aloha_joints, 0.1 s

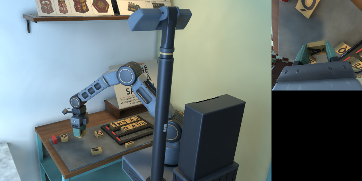R joints -37 38 91 -1 50 -4, 465 306 86, 2 0 -100, 66 -75 2, 49. Torso joints 489. Base. Camera -711 695 790, 79 -50 -35, -52 -85 4
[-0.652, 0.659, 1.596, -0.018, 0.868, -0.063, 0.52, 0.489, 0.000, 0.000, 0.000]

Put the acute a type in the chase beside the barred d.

[-0.553, 0.547, 1.783, -0.028, 0.784, -0.397, 0.43, 0.489, 0.000, 0.000, 0.000]
